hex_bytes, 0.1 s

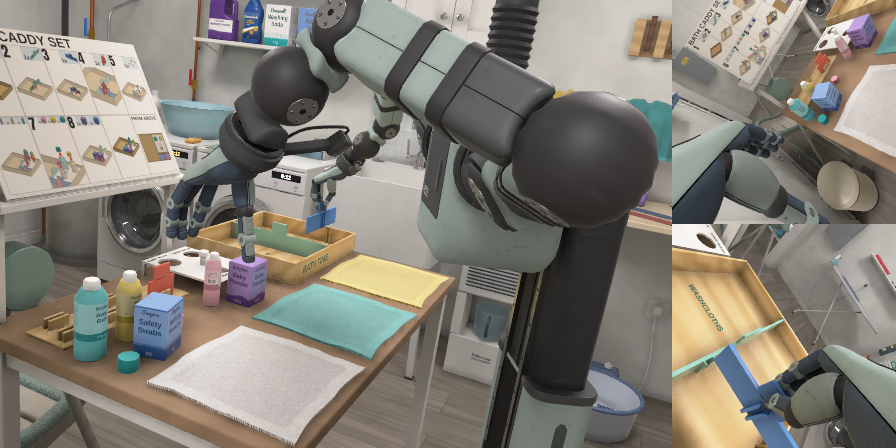R 5 349 1512, 1 100 0, -96 1 27, 0, tips 14 33 104, 18 45 105, 4 43 104, -10 40 102. L -106 195 613, 0 100 0, 77 0 -63, 81, tips 13 10 103, 18 -89 104, 3 -89 105, -11 -90 102. Base. Camera 480, 3 25 97, 99 -12 0

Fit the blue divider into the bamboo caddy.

80380281E800800800FFF800800800800800800800800800800800800800800800800800800000800800800800800800800800800800800800800800800
